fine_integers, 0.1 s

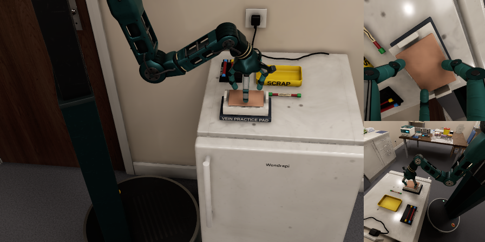R 436 -134 87, 1 0 -100, -100 -4 -1, 76, tips 0 -49 153, 39 22 153, -39 22 152. Base. Camera -78 -1205 987, 19 73 -66, 95 -31 -7
43582,-13370,8713,-22661,21686,-75,7560,0,-4869,15285,3889,2245,15263,-3872,2236,15245,0,0,0

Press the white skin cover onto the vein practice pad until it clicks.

43524,-13412,8008,-22702,21743,-35,4043,0,-3748,15078,2663,1531,14856,-2651,1523,14838,-1,0,-6
